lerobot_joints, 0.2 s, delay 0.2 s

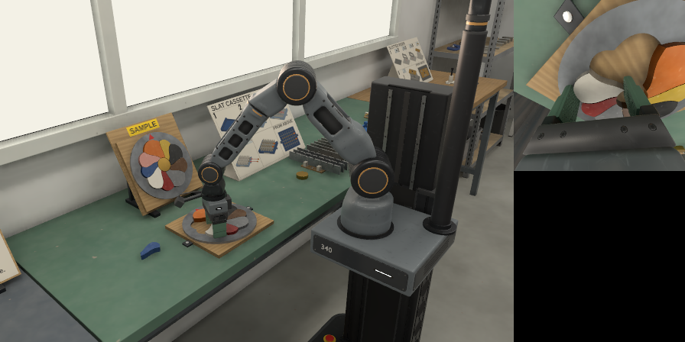R joints 55 33 110 -1 37 -26, 307 -357 34, 0 0 -100, -49 -87 1, 72. Torso joints 514. Base. Camera 1081 493 755, -68 -60 -43, -66 76 -2
{"j1.pos": 55.2, "j2.pos": 33.5, "j3.pos": 109.7, "j4.pos": -0.5, "j5.pos": 36.7, "j6.pos": -25.7, "grip.pos": 77, "t1.pos": 514.5, "forward.pos": 0.0, "left.pos": 0.0, "turn_left.pos": 0.0}

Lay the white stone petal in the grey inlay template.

{"j1.pos": 55.2, "j2.pos": 33.5, "j3.pos": 109.7, "j4.pos": -0.5, "j5.pos": 36.7, "j6.pos": -25.7, "grip.pos": 93, "t1.pos": 514.5, "forward.pos": 0.1, "left.pos": 0.0, "turn_left.pos": 0.0}
